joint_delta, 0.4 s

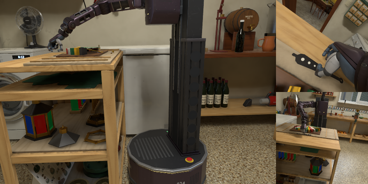R joints 90 37 -119 66 75 -31 59, 661 -221 861, 3 17 -98, 99 -17 0, 18, tips 13 17 90, 14 59 91, 6 37 62, -8 34 55, -18 33 49. Torso joints 649. Base. Camera 395 1126 944, -18 -95 -27, -98 19 -2

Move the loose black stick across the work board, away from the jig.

R505509496536450496556499t500501500i500502500m499500500r500500501l500500501 B500500500
